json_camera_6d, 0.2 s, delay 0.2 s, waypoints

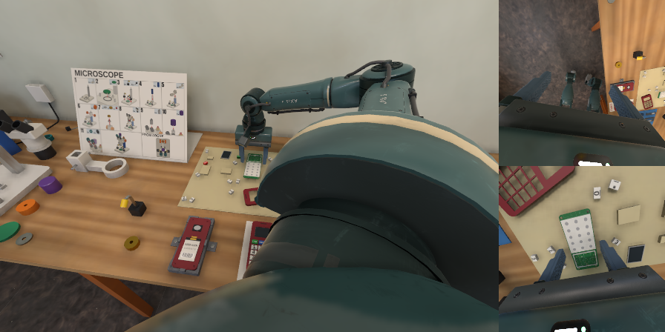R 14 -23 708, 1 73 68, -99 -8 10, 65. L -423 68 170, 0 73 68, 55 -57 61, 110. Base. Head -57 43. Camera 1286, 0 -73 -68
{"right": {"position": [0.014, -0.023, 0.708], "rotation": [-0.127, 0.675, -0.727, -0.992, -0.082, 0.097], "gripper": 0.065}, "left": {"position": [-0.423, 0.068, 0.170], "rotation": [-0.838, -0.372, 0.398, 0.545, -0.572, 0.613], "gripper": 0.110}, "base": [0.000, 0.000, 0.000], "head": [-0.994, 0.751]}

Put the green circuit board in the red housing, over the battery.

{"right": {"position": [0.014, -0.019, 0.712], "rotation": [-0.127, 0.674, -0.728, -0.992, -0.089, 0.092], "gripper": 0.065}, "left": {"position": [-0.423, 0.069, 0.170], "rotation": [-0.838, -0.372, 0.398, 0.545, -0.572, 0.613], "gripper": 0.110}, "base": [0.000, 0.000, 0.001], "head": [-0.992, 0.750]}
